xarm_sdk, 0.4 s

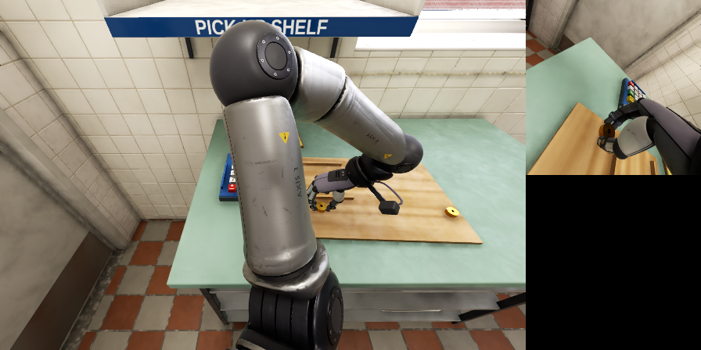R 69 -408 57, 0 0 -100, 99 11 0, 18, tips 13 23 104, 20 54 105, 5 54 105, -9 34 51. Base. Head -67 45. Camera 81 -77 459, 28 -65 -70, -92 -39 0
arm.set_servo_cartesian([69.0, -407.8, 56.7, 180.0, 0.2, 96.1])
arm.set_gripper_position(190)
arm.move_thumb(12.6, 23.2, 104.0)
arm.move_index(19.8, 53.7, 105.2)
arm.move_middle(5.1, 53.9, 104.7)
arm.move_ring(-8.6, 33.8, 50.6)
base.move(0.0, 0.0, 0.0)
head.move(-66.9, 44.6)

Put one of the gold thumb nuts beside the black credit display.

arm.set_servo_cartesian([182.1, -446.6, 84.9, 180.1, 0.0, 111.7])
arm.set_gripper_position(30)
arm.move_thumb(14.6, 39.3, 99.0)
arm.move_index(18.2, 43.5, 102.0)
arm.move_middle(5.3, 46.3, 101.4)
arm.move_ring(-8.7, 34.9, 47.9)
base.move(-0.1, 0.1, 0.0)
